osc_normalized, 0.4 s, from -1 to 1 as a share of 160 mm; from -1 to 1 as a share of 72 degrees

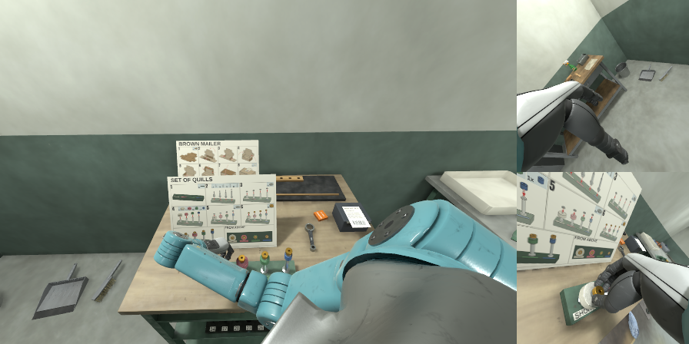R 418 -216 921, 0 0 -100, -13 -99 0, 12, tips 14 33 123, 24 60 125, 6 61 124. L 329 461 1231, 1 0 -100, -87 -50 -1, 96, tips 15 12 123, 21 -106 124, 4 -106 125. Base. Head -46 36. Camera 87 -63 1541, 56 -58 -59, -72 -70 0

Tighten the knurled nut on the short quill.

[-0.003, 0.003, -0.001, 0.000, 0.000, 0.000, 1.00, 0.000, 0.000, 0.000, 0.000, 0.000, 0.000, 0.000, 0.000, 0.000, 0.000, 0.000, 0.000, 0.000, 0.000, 0.000, -1.00, 0.000, 0.000, 0.000, 0.000, 0.000, 0.000, 0.000, 0.000, 0.000, 0.000, 0.000, 0.000, 0.000, 0.000]
